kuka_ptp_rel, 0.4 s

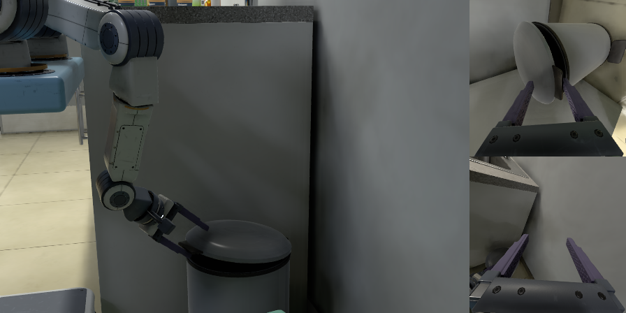R joints 18 -14 144 93 51 32, 648 -105 973, 72 58 -38, 69 -62 37, 80. L joints -56 93 109 68 -55 111, 582 70 402, 66 37 -65, -61 -23 -76, 60. Torso joints 497. Camera 434 -1026 858, 21 95 -24, 98 -22 -1

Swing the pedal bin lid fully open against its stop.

L: PTP_REL {A1 6.96, A2 -13.51, A3 15.10, A4 -11.93, A5 -1.79, A6 2.72}
L: GRIP(27.7)
